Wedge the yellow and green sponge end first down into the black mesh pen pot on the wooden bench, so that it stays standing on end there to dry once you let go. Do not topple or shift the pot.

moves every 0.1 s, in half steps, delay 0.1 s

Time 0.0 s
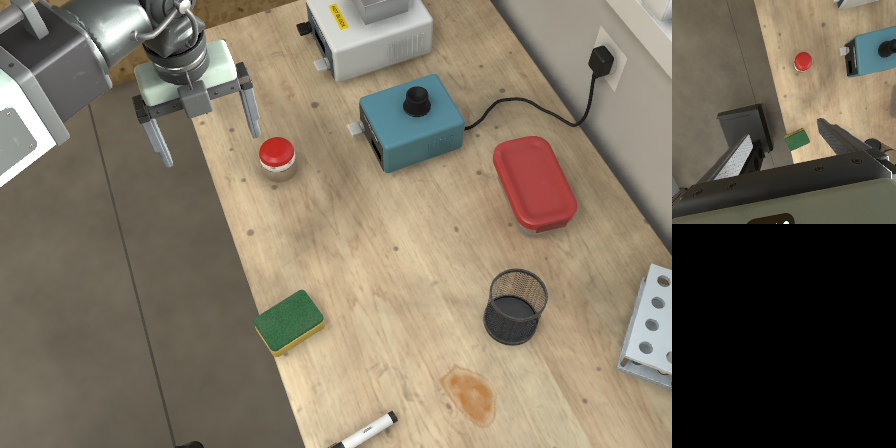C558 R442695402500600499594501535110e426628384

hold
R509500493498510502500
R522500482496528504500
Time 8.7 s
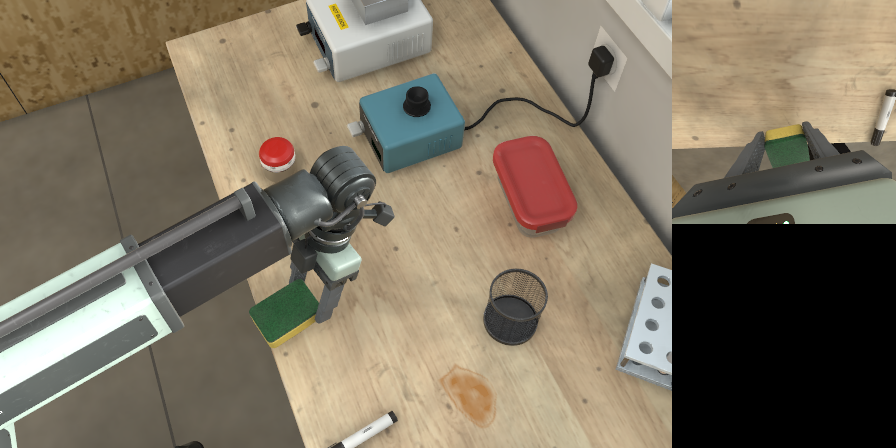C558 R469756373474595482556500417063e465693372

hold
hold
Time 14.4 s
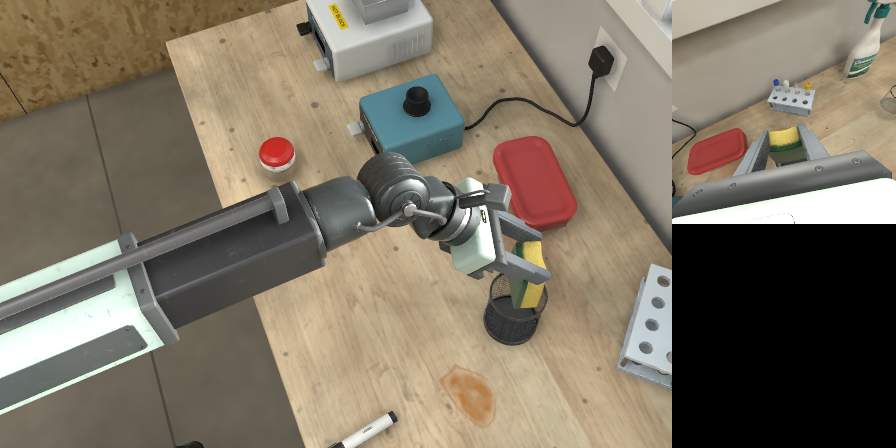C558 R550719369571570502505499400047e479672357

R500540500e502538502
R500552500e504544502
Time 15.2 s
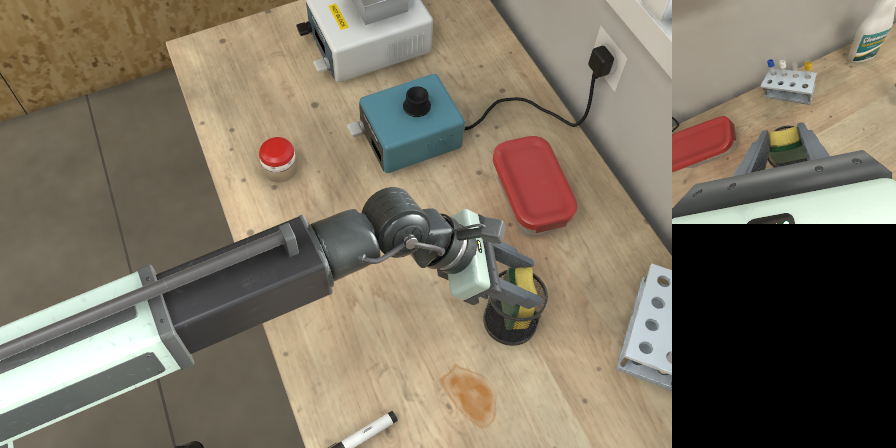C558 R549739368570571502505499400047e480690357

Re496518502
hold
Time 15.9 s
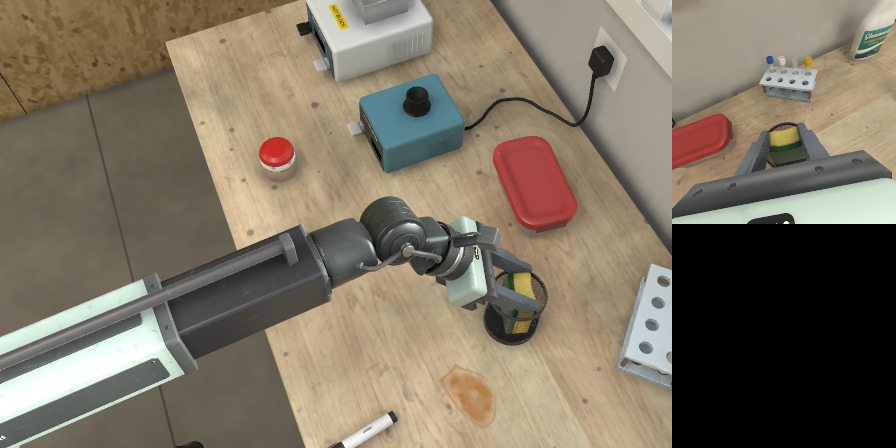C558 R549741368571570502505499400047e479695357

hold
hold
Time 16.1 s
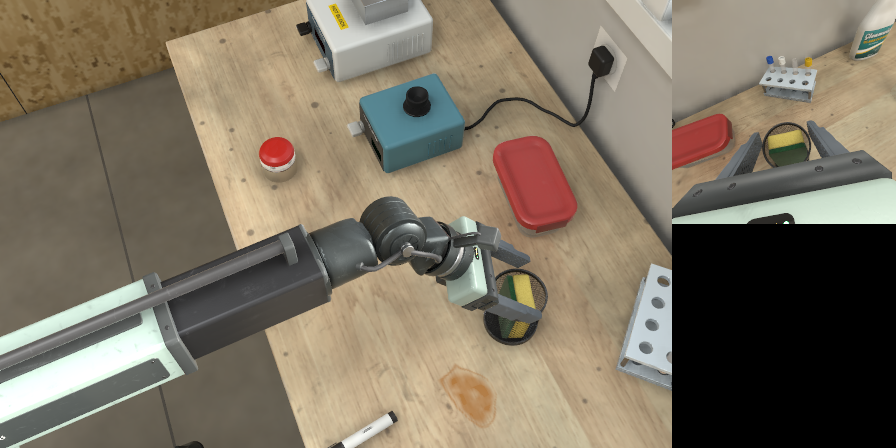C558 R549741368571570502505499400085e479695357

hold
hold
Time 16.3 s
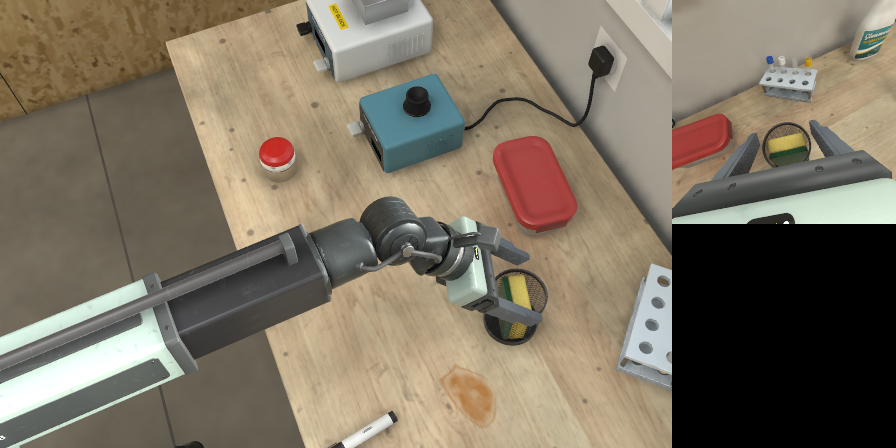C558 R549741368571570502505499400085e479695357

R494492499498500496500
R486478498499500488500
R470462499500502480500
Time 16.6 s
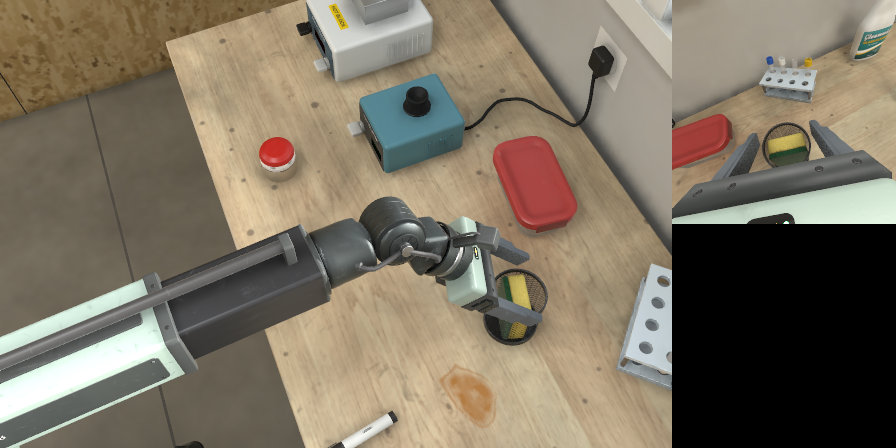C558 R549741368572569502505498400085e478695357

R454450499501502474500
R438448499501500474500
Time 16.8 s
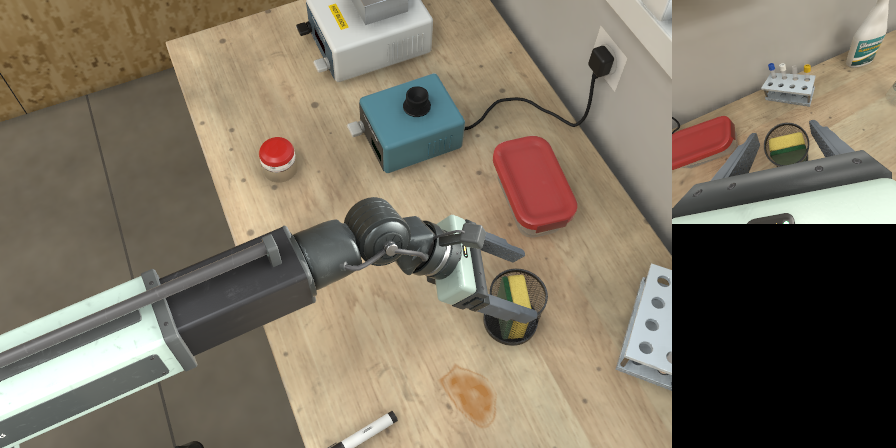C558 R546737368577564502504498400085e472695356

R428454498502498478500
R434464499502498482500
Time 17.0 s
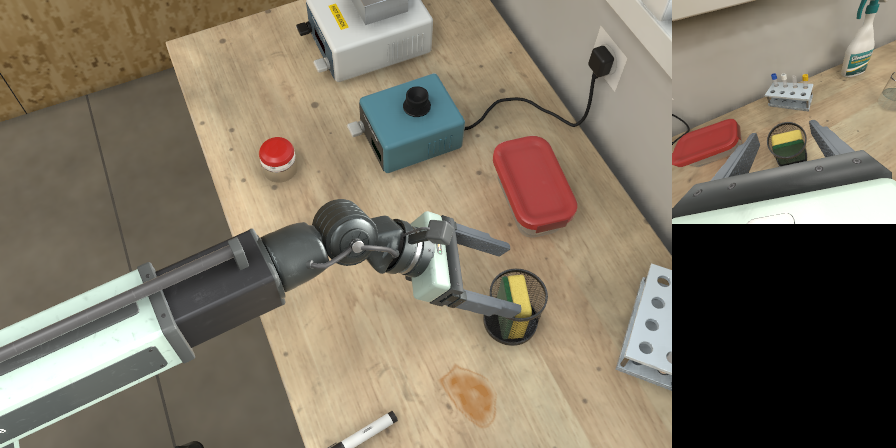C558 R540732368583556502504498400085e462695356

R448476498501500488500
R470488499
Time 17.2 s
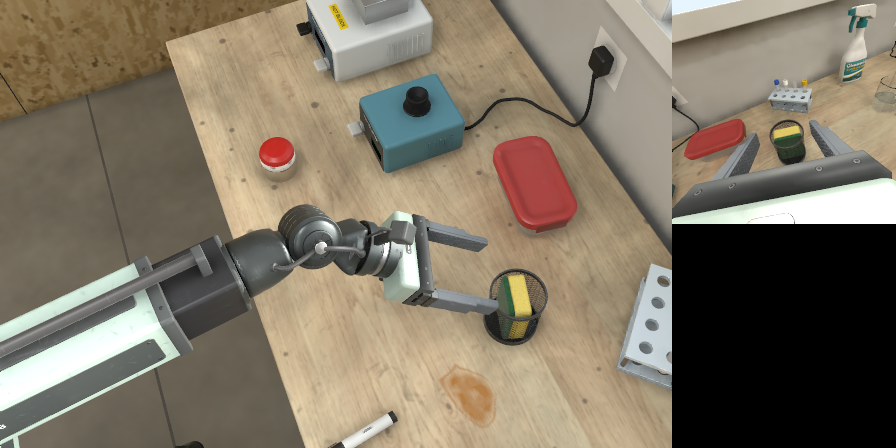C558 R532728368587550503505498400085e452695354

R488494499
hold
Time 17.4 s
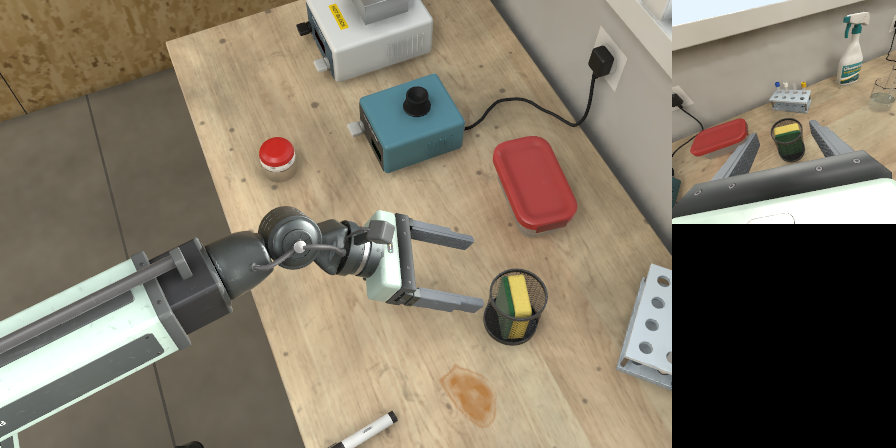C558 R529727368588548503504499400085e448695353

hold
hold
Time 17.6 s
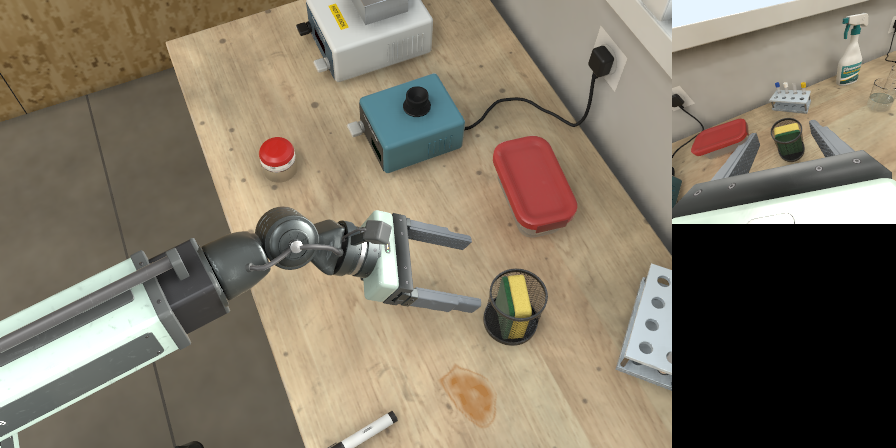C558 R528726367588548503504499400085e448695353

hold
hold
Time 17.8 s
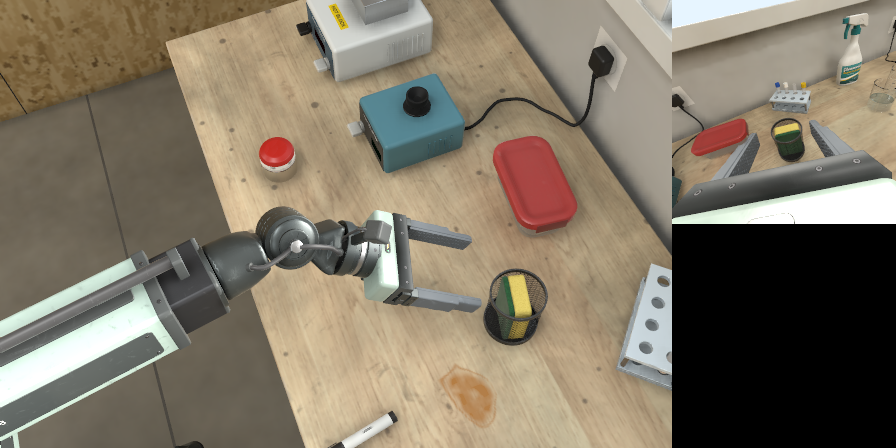C558 R528726367588548503504499400085e448695353

hold
hold
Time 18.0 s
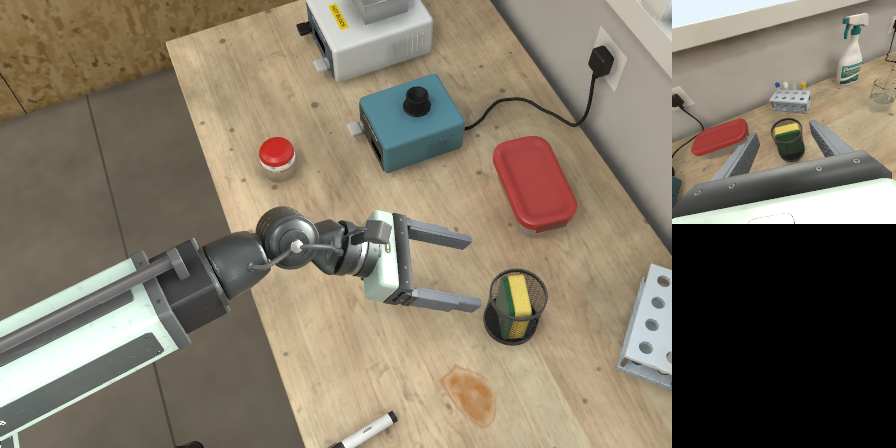C558 R528726367588548503504499400085e448695353

hold
hold
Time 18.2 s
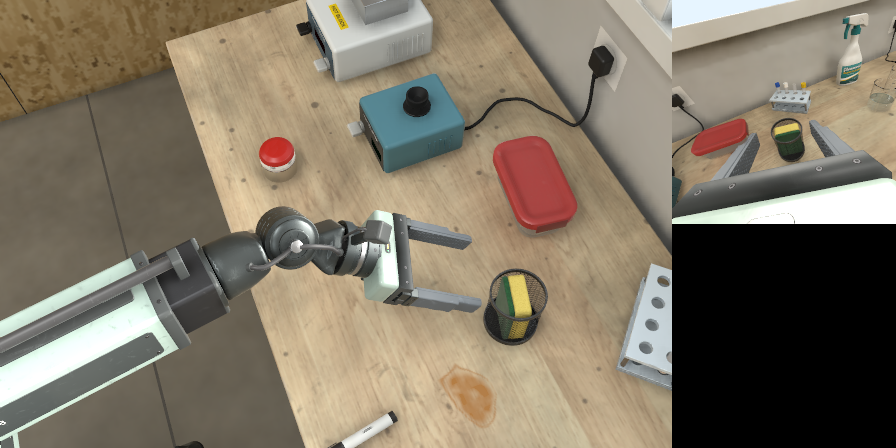C558 R528726367588548503504499400085e448695353

done
